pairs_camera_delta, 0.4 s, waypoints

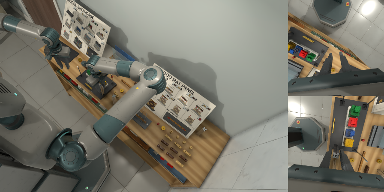R -271 -49 1166, -8 44 89, 64 -66 39, 31. L -501 -186 1170, -9 45 89, -100 -4 -8, 28. Base. Camera 1141, 9 -44 -89

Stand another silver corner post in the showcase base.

R: position x=+0 y=-1 z=-3 | L: position x=+0 y=+0 z=+0 | base forward=+0 left=+0 turn_left=+0.0
